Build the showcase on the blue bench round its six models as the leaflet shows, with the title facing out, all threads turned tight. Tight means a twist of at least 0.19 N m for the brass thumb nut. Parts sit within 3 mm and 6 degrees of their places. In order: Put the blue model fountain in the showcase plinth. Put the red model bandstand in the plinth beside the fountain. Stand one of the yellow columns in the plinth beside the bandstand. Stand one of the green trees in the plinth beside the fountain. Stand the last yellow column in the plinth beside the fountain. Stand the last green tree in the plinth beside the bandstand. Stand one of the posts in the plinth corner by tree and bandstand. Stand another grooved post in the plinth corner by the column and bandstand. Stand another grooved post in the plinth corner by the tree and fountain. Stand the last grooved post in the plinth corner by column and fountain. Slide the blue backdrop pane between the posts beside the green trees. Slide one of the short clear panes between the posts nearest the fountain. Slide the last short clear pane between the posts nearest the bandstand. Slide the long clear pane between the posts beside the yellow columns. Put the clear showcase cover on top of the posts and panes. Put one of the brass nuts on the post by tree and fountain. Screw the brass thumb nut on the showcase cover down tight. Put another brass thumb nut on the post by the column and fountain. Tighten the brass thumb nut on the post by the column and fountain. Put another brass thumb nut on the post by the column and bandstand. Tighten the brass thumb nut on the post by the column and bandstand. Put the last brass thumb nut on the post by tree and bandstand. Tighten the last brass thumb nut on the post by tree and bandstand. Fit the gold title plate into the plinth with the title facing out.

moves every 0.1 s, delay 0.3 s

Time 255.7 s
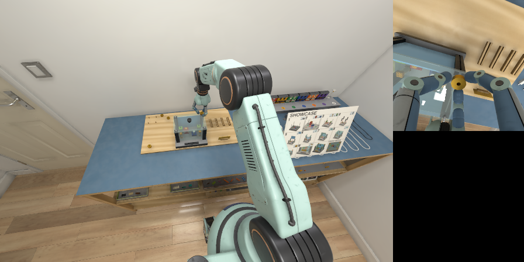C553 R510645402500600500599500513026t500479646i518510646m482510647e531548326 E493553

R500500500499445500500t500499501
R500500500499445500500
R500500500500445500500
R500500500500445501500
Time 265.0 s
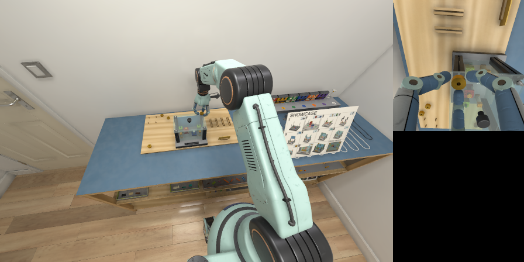C553 R510645403500600500487500401030t500477646i520511646m480512647e531548326 E493553

R500500500500500500500
hold
Rt500504501i496498501m505497500
R500500500500501500500
R500500500500503500500t500504500i496498500m505497500
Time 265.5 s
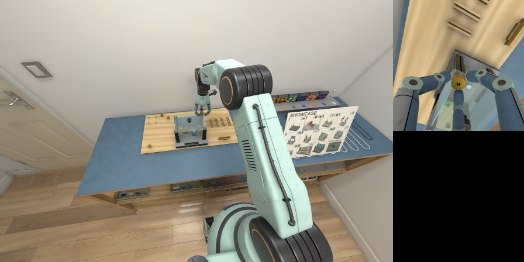C553 R510645403500600500506500400030t500477646i520511646m480512647e531548326 E493553

R500500500500505500500t500506500i494497500m505497500
R500500500500507500500i494497499m501500499
R500500500500512500500t500504498i494497497m506496497
R500501500500520500500t500511494i485492491m516490491
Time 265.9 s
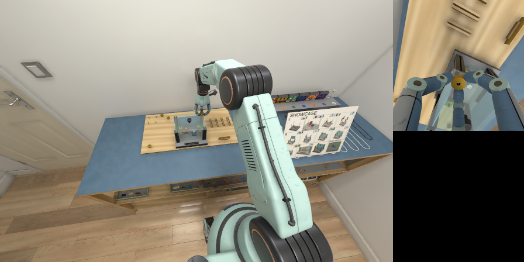C553 R510645403500600500502500400022t500482647i517509647m483510648e531548326 E493553

R500501500500536500500t500515491i480489487m521486487
R500500500500550499500m520487488
R500499500500556499500t500515492i480489488m520487488
R500499500501558500500t500517491i478487486m522485486
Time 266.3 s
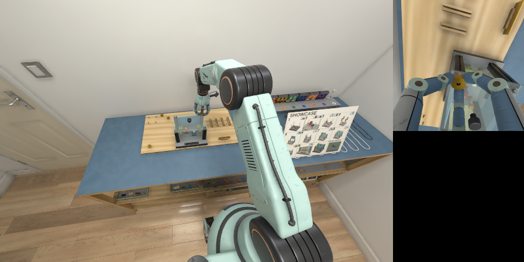C553 R510645403500600500469500405019t500483646i515508647m485510647e532548326 E493553

R500499500501558500500t500519489i476486483m524484483
R500499500500556500500t500520488i474486482m524483482
R500499500500557500500
R500499500500557499500t500520489i475486483
